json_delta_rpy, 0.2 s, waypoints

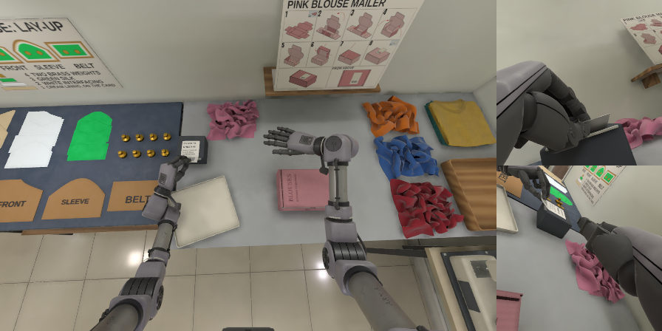R 545 -148 942, 12 27 -96, 39 87 29, 29, tips 56 104 74, 30 143 97, 5 153 102, -20 145 98, -44 122 85. L 530 251 890, 74 -49 -46, -53 0 -85, 0, tips 15 -43 123, 21 -52 125, 5 -53 125, -12 -42 56, -28 -39 51. Base. Head 0 69. Camera 216 0 1654, 36 0 -93, 0 -100 0

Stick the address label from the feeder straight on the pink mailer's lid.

{"right": {"position": {"x": -1.0, "y": -0.1, "z": -0.4}, "index": {"index_x": 0.3, "index_y": -0.7, "index_z": -0.2}, "ring": {"ring_x": 0.0, "ring_y": 0.0, "ring_z": 0.1}, "little": {"little_x": 0.2, "little_y": -0.7, "little_z": 0.3}}, "left": {"position": {"x": -2.0, "y": 0.0, "z": 8.0}, "rotation": {"roll": 0.0, "pitch": 0.2, "yaw": 0.0}, "thumb": {"thumb_x": 3.7, "thumb_y": -23.6, "thumb_z": -11.6}, "index": {"index_x": -1.0, "index_y": 13.2, "index_z": -6.7}, "middle": {"middle_x": 0.0, "middle_y": 13.6, "middle_z": -8.0}, "ring": {"ring_x": 0.2, "ring_y": 0.8, "ring_z": 0.4}, "little": {"little_x": 0.2, "little_y": -0.1, "little_z": -0.1}}, "base": {"forward": -0.1, "left": -0.2, "turn_left": 0.0}, "head": {"pan": -0.1, "tilt": 0.0}}
